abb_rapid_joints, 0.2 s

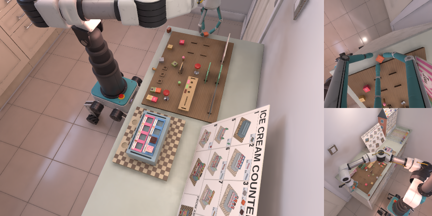R joints 98 -11 -98 54 -82 85 -67, 545 232 884, 0 0 -100, 66 -75 0, 36, tips 0 -24 199, 21 13 199, -21 12 199. Torso joints 298. Base. Camera 695 -618 1615, -22 43 -88, 92 39 -4
MoveAbsJ [98.0,-10.6,-98.2,53.9,-82.3,85.1,-67.4], vmax, fine, tool0;
g_MoveTo 36.1;
Set_thumb [0.0,-24.4,199.4];
Set_index [21.3,12.6,199.3];
Set_middle [-21.1,11.9,199.0];
Set_torso [298.0];
Set_base [0.0,0.0,0.0];

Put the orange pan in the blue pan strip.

MoveAbsJ [97.5,-10.5,-98.4,54.1,-82.6,84.6,-67.3], vmax, fine, tool0;
g_MoveTo 36.3;
Set_thumb [0.0,-23.9,199.4];
Set_index [21.0,12.4,199.2];
Set_middle [-21.1,12.0,199.0];
Set_base [0.0,-0.2,0.0];
